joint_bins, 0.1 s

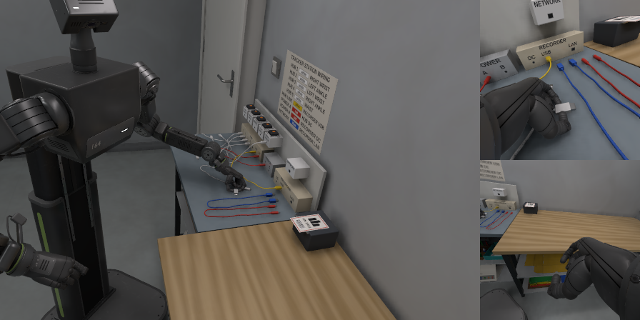R joints -53 41 45 131 95 -64 -9, 269 -317 181, -13 51 -85, 97 26 0, 14, tips 14 20 90, 14 58 91, 6 36 62, -8 34 55, -18 33 50. L joints -31 29 18 103 37 -35 40, 371 413 -2, 30 -38 -88, -77 -64 1, 6, tips 15 -25 90, 15 -51 91, 5 -37 62, -8 -34 55, -18 -33 50. Torso joints 781. Base. Camera 802 -714 843, -31 81 -49, 91 41 10

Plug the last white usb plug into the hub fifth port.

128 128 128 128 128 128 128 45 128 128 128 128 128 128 128 128 128 128 128 128 128 128 128 128 128 128 128 128 128 128 0 128 128 128 128 129 128 128 128 128 128 128 128 129 128 128 128 128 128 128
